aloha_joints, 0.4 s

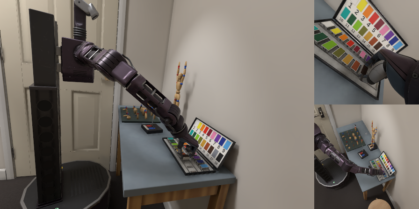R joints 55 84 -95 59 138 -21 -40, 387 -622 26, 1 -1 -100, 96 -27 1, 15, tips 13 20 104, 13 58 105, 5 38 53, -8 35 48, -18 34 43. Torso joints 593. Base. Camera -20 -992 345, 53 82 -22, 85 -52 12
[0.961, 1.470, -1.658, 1.024, 2.412, -0.360, -0.693, 0.19, 0.013, 0.020, 0.104, 0.013, 0.058, 0.105, 0.005, 0.038, 0.053, -0.008, 0.035, 0.048, -0.018, 0.034, 0.043, 0.593, 0.000, 0.000, 0.000]

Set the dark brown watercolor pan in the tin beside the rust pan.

[0.940, 1.454, -1.658, 1.007, 2.438, -0.343, -0.699, 0.20, 0.013, 0.018, 0.104, 0.013, 0.060, 0.105, 0.005, 0.037, 0.053, -0.008, 0.034, 0.047, -0.018, 0.034, 0.043, 0.593, 0.000, 0.000, 0.000]
